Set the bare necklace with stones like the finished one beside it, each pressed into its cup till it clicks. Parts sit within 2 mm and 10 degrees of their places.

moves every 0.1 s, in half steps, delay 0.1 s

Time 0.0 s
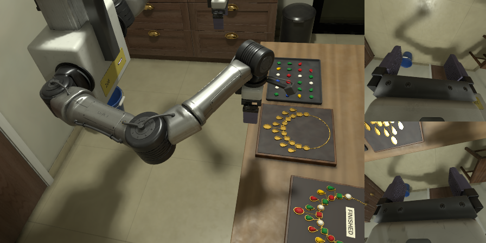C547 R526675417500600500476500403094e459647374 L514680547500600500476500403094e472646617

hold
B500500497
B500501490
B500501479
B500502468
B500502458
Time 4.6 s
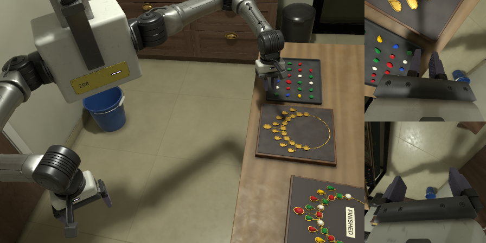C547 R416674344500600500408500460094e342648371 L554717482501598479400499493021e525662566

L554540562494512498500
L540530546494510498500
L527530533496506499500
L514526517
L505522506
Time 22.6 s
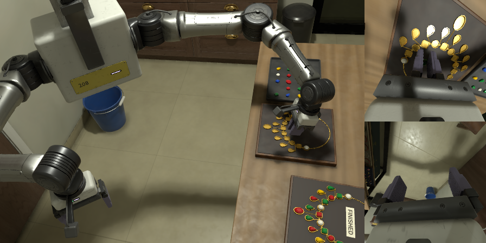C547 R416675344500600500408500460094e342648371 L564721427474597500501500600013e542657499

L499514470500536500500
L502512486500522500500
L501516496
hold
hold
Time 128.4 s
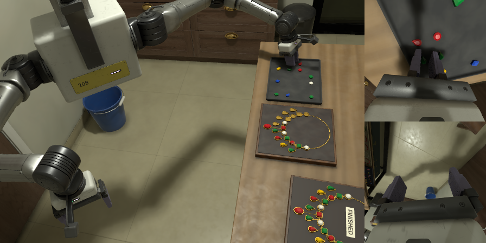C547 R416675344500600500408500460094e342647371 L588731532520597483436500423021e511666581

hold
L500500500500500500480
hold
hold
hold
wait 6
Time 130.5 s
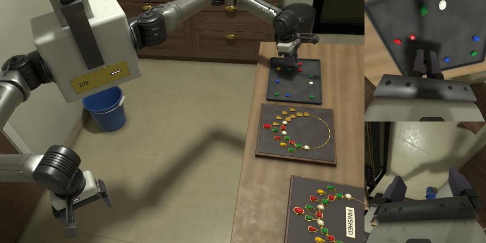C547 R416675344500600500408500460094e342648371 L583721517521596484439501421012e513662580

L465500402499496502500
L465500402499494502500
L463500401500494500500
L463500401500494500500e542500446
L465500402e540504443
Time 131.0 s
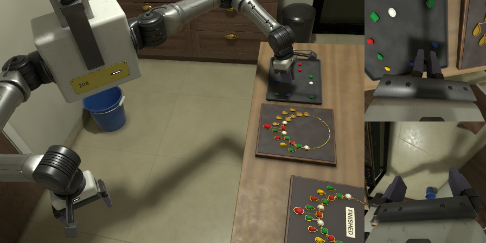C547 R416675344500600500408500460094e342648371 L573720491521597485442501418012e523661569

L465500402500496500500
L465498402498494499500
L465500402500494500500
L465500404500494500500
L465502404500494500500
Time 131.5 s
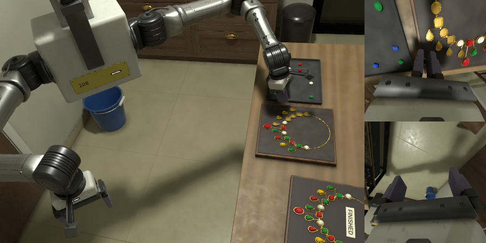C547 R416675344500600500408500460094e342648371 L564720466522597487447500416012e533660552

L467506410
L471510422499496502500
L480512444
L486512462
L493514481
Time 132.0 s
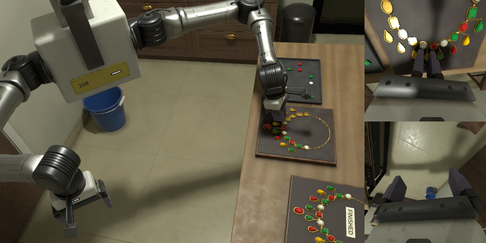C547 R416675344500600500408500460094e342648371 L557723446522597487450500414012e540659532

L497516495
L500512500
hold
hold
hold
L501504502
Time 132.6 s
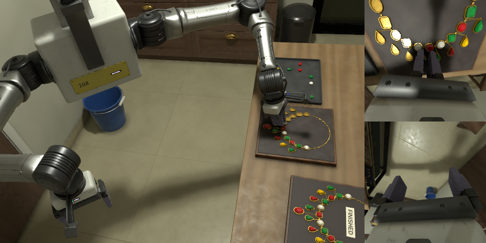C547 R416675344500600500408500460094e342648371 L556725445522597487450500414012e541659529

L501508502
L499510502
L500510500
L500508500
hold
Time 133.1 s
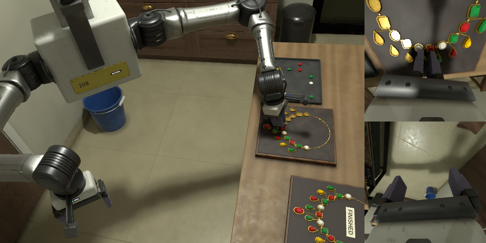C547 R416675344500600500408500460094e342648371 L556727445522597487450500414012e541660529

hold
L500510500
L500514500
L502516501
L502518501
L502516501
hold
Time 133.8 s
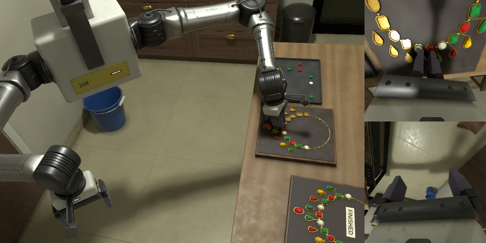C547 R417675344500600500408500460094e342648371 L556727445521597487449500414012e541660529

hold
L502506501
L499498502
L499496502
hold
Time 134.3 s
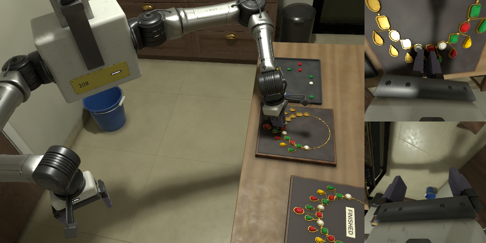C547 R416675344500600500408500460094e342648371 L556727445522597487450500414012e541660529

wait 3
L499498502500500500510
L500498500500500500509
hold
L499500502
hold
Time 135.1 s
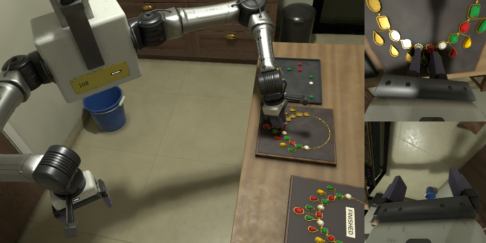C547 R416675344500600500408500460094e342648371 L556727445522597487449500414020e541660529

hold
hold
L500484500
L503470503
L514472517500496500500
L527484533500490500500
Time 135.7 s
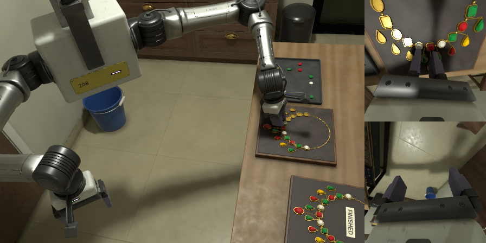C547 R416675344500600500408500460094e342648371 L556724445522597487450500414021e541659530

L545492558500484500500
L557494574500480500500
L562498584500476500500
L564500584501476498500
L564500584501476498500
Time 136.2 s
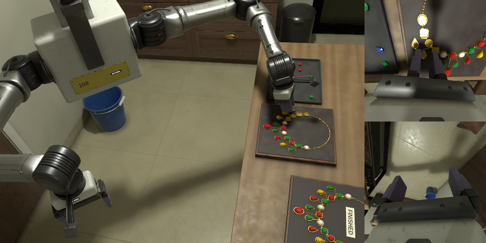C547 R416675344500600500408500460094e342648371 L568721460524597490463500407021e538659542

L563500582500476500500e478504544
L563500582500476500500e480506540
L562500584500476500500e483506535
L562498584500478500500e485504529
L562500584500478500500e486506525
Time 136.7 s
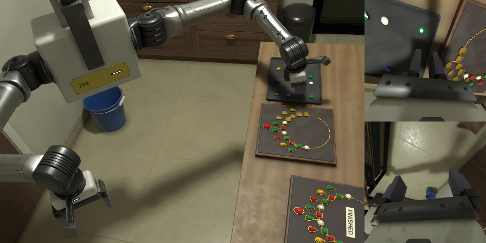C547 R416675344500600500408500460094e342648371 L585722482525597495483500401021e533660553

L563500582500476500500
L561502581501476498500
L555512575502478499500
L547522565502482501500
L536526546500486500500
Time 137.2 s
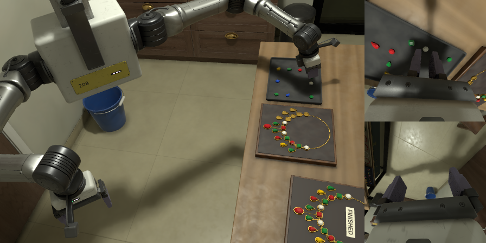C547 R416675344500600500408500460094e342648371 L600722503526597501504500400021e530661558

L524526532
L512522516501496498500
L505520506
L500512500
hold
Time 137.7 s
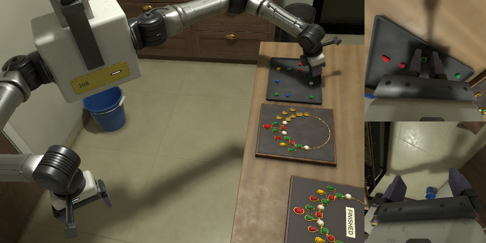C547 R416675344500600500408500460094e342648371 L606729510526597503511500401021e531661556

hold
hold
L500508500
L501514498
L501514498
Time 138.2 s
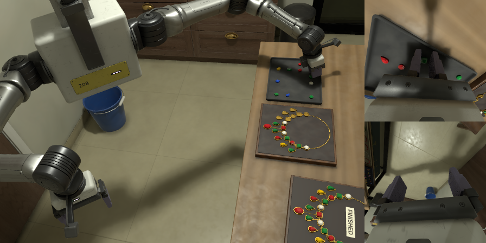C547 R416675344500600500408500460094e342648371 L606730511526596503511500401021e531661556

L501510498
L500504500
hold
L499500502500500500480
L500500500
hold
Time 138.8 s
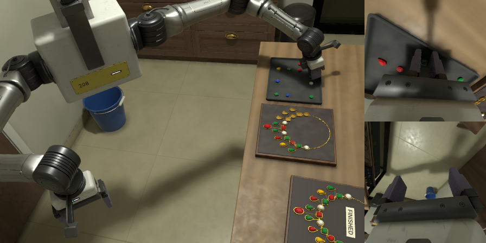C547 R416675344500600500408500460094e342648371 L606732510526597503511500401021e532661555

hold
hold
hold
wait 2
L500480500
L499462498500498500500
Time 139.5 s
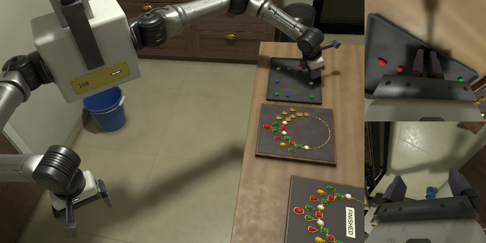C547 R416675344500600500408500460094e342648371 L606732510526597503511500401013e532661555

L491454487500484500500
L479460473500470500500
L466468452500464500500
L458476437500464500500
L453486429500462500500
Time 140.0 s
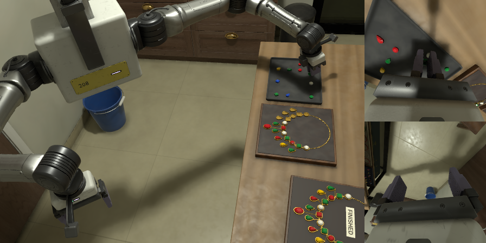C547 R416675344500600500408500460094e342648371 L601722503525596508531500405013e532660556

L453496429499462502500
L452500431499462502500
L452502431500462500500
L451500429500462500500
L451500429500464500500
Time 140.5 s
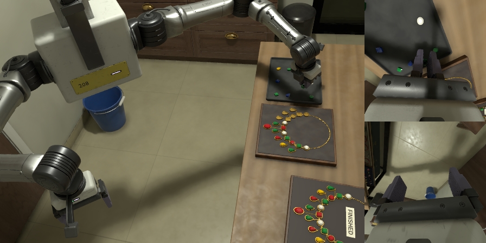C547 R416675344500600500408500460094e342648371 L588721485521596516561500421013e536659547

L451500429500464500500
L451500429500462500500
L451500429499462502500e516494442
Re498496501 L450502430499462502500e514492440
L453508435500462500500
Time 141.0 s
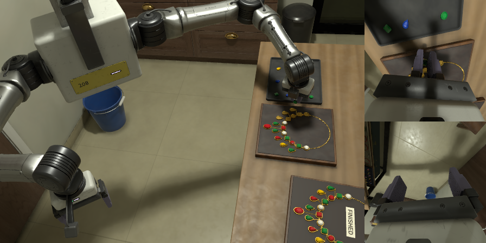C547 R416674344500600500408500460094e342648371 L575720467514597522583500445013e540659533

L459512444498462499500
L469512459500462500500
L477512472500466500500
L490514486500478500500
L495514494
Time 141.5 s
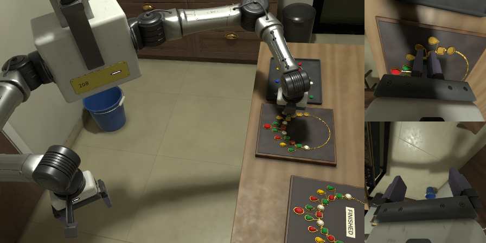C547 R416675344500600500408500460094e342647371 L567723455507596525597500474013e542659520

L500510500
hold
hold
hold
L500504500
L500508500500498500500
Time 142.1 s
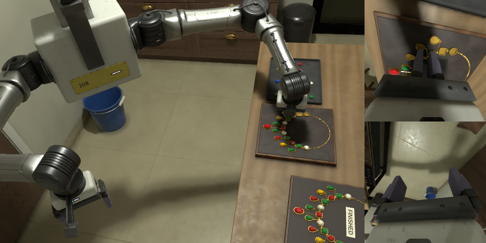C547 R416675344500600500408500460094e342647371 L567725455506597525597500476013e542659519

L500512500
L500512500
hold
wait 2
L499510502
L501514502
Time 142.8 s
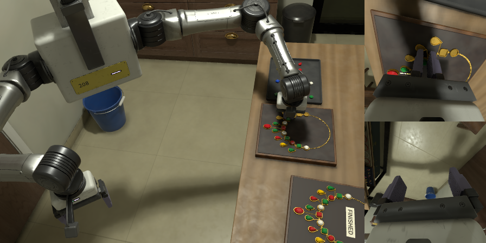C547 R417675344500600500408500460094e342647371 L567727455506597525597500477013e542660519

L501516502
L501516502
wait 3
L501506502
L500498500
L500496500
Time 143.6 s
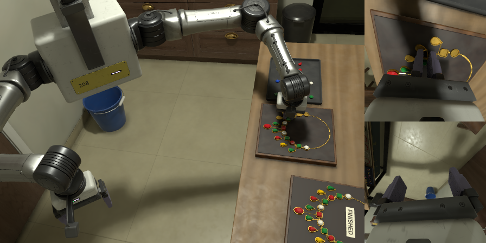C547 R417675344500600500408500460094e342647371 L567727455506597525597500476013e542660519

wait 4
L500498500500500500510
L500500500500500500507
hold
hold
hold
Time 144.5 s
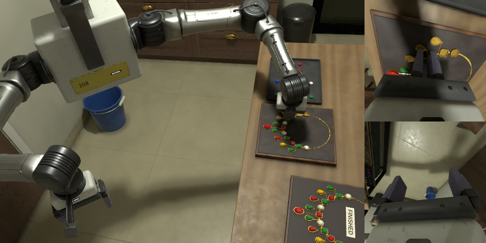C547 R416675344500600500408500460094e342647371 L567727455506597525597500476013e542660519

hold
hold
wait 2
L500484500
L501470504
L508472521500502500500
